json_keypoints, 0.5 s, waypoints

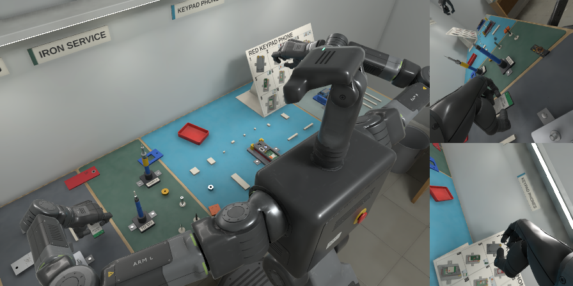R 479 -396 1090, 52 -20 -83, 76 55 35, 4, tips 17 33 106, 18 61 108, 6 43 74, -10 40 66, -22 39 59. L 435 437 839, 17 0 -99, 0 100 0, 17, tips 17 -24 107, 17 -69 108, 6 -44 65, -9 -41 58, -21 -40 53. Base. Camera -195 475 1743, 55 -44 -71, -63 -78 1
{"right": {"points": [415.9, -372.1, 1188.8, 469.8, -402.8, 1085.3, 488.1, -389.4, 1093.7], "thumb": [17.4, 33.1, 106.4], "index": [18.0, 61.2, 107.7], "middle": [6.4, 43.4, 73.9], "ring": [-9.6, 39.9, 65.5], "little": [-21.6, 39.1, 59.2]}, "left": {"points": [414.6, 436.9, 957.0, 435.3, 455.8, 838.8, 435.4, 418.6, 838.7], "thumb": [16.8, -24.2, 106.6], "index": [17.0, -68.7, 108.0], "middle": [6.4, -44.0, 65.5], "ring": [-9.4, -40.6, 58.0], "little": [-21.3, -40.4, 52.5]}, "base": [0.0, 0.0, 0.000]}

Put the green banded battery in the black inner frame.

{"right": {"points": [416.1, -371.9, 1188.8, 469.8, -402.6, 1085.3, 488.2, -389.2, 1093.6], "thumb": [17.3, 33.2, 106.4], "index": [18.1, 61.2, 107.6], "middle": [6.4, 43.5, 74.1], "ring": [-9.6, 39.9, 65.6], "little": [-21.5, 39.1, 59.2]}, "left": {"points": [414.3, 436.9, 968.9, 435.3, 448.9, 850.8, 435.7, 426.5, 850.8], "thumb": [16.8, -27.9, 104.8], "index": [17.3, -63.8, 106.1], "middle": [6.4, -45.0, 62.5], "ring": [-10.1, -43.0, 55.7], "little": [-21.5, -42.1, 51.3]}, "base": [0.1, 0.1, 0.000]}
